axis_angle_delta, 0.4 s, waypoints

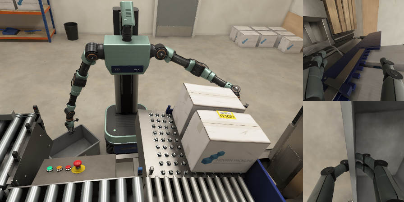R 51 -525 158, 7 -14 -99, 77 63 -3, 0, tips 0 -6 144, 12 11 146, -12 11 146. L 514 747 657, 88 -11 -45, 43 -17 88, 126, tips 0 75 145, 12 -74 147, -12 -74 147. Camera 1452 -63 1613, -77 15 -62, 14 99 7

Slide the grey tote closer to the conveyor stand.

right position: 0.0 0.0 0.1; rotation: -0.85 0.52 0.02 0.1; thumb: 0.0 2.2 -1.4; index: 0.0 -2.1 -1.0; middle: 0.0 -1.9 -0.9
left position: 0.0 0.0 0.0; rotation: -0.83 0.44 -0.35 0.1
